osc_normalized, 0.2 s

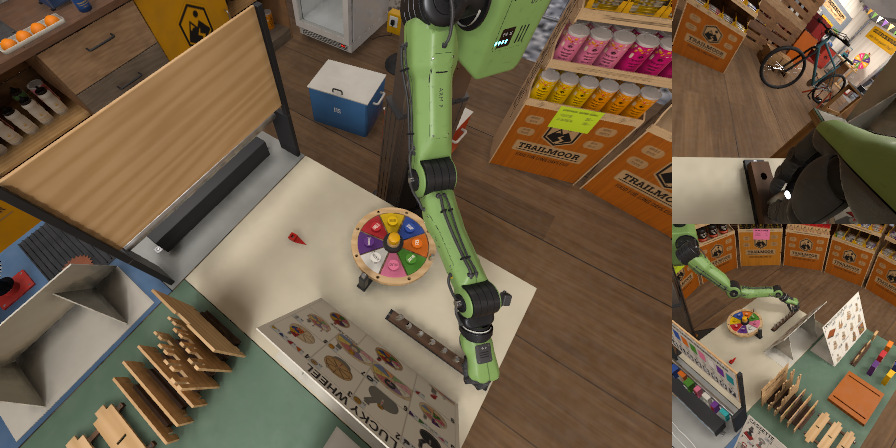R 690 -262 37, 8 -10 -99, 99 -10 9, 7, tips 15 35 125, 24 57 125, 6 58 126, -10 41 66. Base. Camera 630 -526 849, -46 9 -89, 31 95 -6

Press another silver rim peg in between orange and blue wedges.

[0.000, 0.000, 0.000, 0.000, 0.000, 0.000, 1.00, 0.003, 0.038, -0.014, -0.007, -0.007, -0.006, 0.000, -0.004, -0.010, 0.000, -0.001, -0.011, 0.000, 0.000, 0.000]
